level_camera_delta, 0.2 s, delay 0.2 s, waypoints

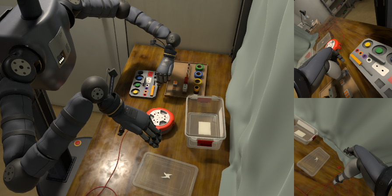R -52 740 561, 0 100 0, 98 0 -19, 96, tips 15 -12 123, 21 106 124, 4 106 125, -13 107 122, -28 104 102. L 37 1047 1130, -2 100 -5, 42 5 91, 18, tips 15 -24 125, 15 -70 126, 6 -44 74, -10 -40 66, -21 -39 60. Base. Camera 1123, -3 72 70, 100 4 0

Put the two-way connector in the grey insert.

R501500500 L511500502500466500501t500500500i501500500m500500500r500500500l500500500 B500500500
